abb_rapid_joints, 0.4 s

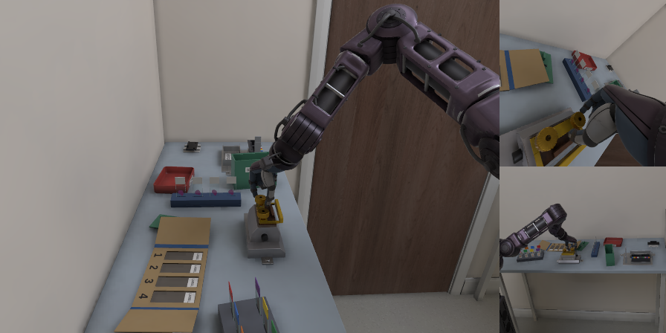R joints -31 125 1 119 60 -58 121, 426 -404 92, 0 1 -100, 52 -85 -1, 20, tips 13 17 104, 13 62 106, 6 36 62, -8 34 55, -18 33 50. Torso joints 636. Base. Camera 509 280 476, -7 -91 -41, -100 7 3
MoveAbsJ [-31.2,125.1,1.2,119.4,59.7,-58.1,120.9], vmax, fine, tool0;
g_MoveTo 19.6;
Set_thumb [13.0,16.6,104.2];
Set_index [12.7,61.6,105.6];
Set_middle [5.7,36.0,62.2];
Set_ring [-8.1,33.8,55.2];
Set_little [-17.7,32.8,49.9];
Set_torso [635.6];
Set_base [0.0,0.0,0.0];

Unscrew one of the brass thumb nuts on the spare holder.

MoveAbsJ [-42.7,132.3,11.4,110.5,79.0,-71.0,139.6], vmax, fine, tool0;
g_MoveTo 11.0;
Set_thumb [12.5,22.5,104.2];
Set_index [12.7,56.6,104.7];
Set_middle [5.7,36.0,62.3];
Set_ring [-8.2,34.3,55.2];
Set_little [-17.3,32.9,50.3];
Set_torso [636.7];
Set_base [-0.1,-0.2,0.0];
